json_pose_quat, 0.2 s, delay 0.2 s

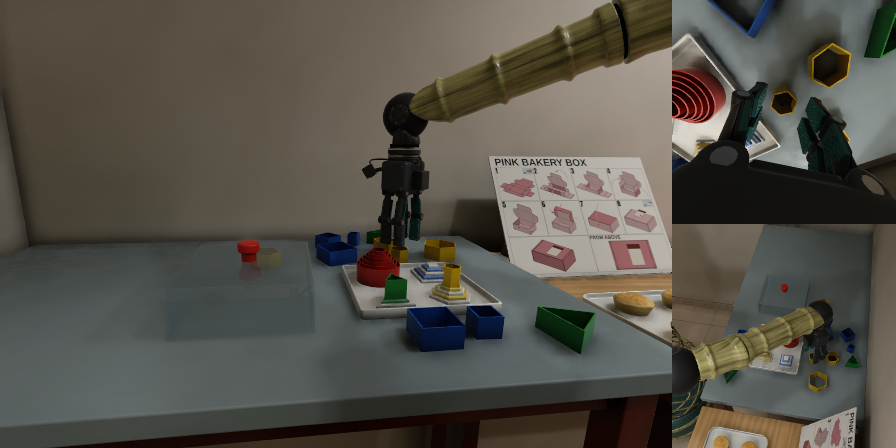R 814 -312 61, -1 0 -100, 42 -91 0, 52. Camera 234 107 233, 88 -42 -21, -42 -91 1
{"arm": {"position": [0.814, -0.312, 0.061], "rotation": [0.001, 0.976, 0.217, -0.003], "gripper": 0.052}}

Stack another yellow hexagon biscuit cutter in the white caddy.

{"arm": {"position": [0.814, -0.312, 0.040]}}
